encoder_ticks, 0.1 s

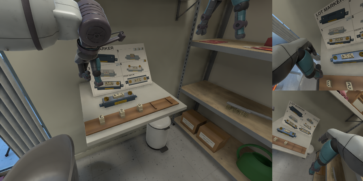R joints 150 75 -66 113 -89 101 -142, 593 -407 371, 0 0 -100, 100 0 0, 119, tips 21 -14 152, 30 130 154, 6 130 155. L joints 156 27 -105 107 79 -94 108, 745 21 171, 0 0 -100, -86 -52 0, 26, tips 24 -26 134, 25 -91 135, 9 -54 93. Torso joints 273. Camera 266 -27 396, 82 -26 -51, -30 -96 0
3749,2900,1300,3337,1034,3200,430,119,21,-14,152,30,130,154,6,130,155,3819,2351,857,3268,2948,983,3275,26,24,-26,134,25,-91,135,9,-54,93,273

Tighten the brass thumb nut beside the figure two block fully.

3749,2900,1300,3337,1034,3200,430,119,21,-14,152,30,130,154,6,130,155,3829,2363,865,3279,2962,971,3270,27,25,-26,133,25,-92,135,9,-54,93,273
